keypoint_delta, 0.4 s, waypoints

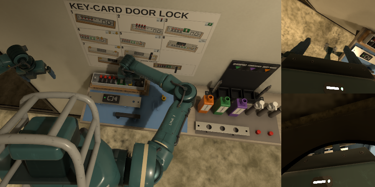R -54 989 556, 2 100 9, 99 0 -12, 22. L -480 874 515, -1 100 9, 99 0 14, 110. Base. Camera 1034, 0 90 44, 100 0 0

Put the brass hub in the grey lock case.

R503482498488499501512499498 L500500501500500498500499499 B500500500
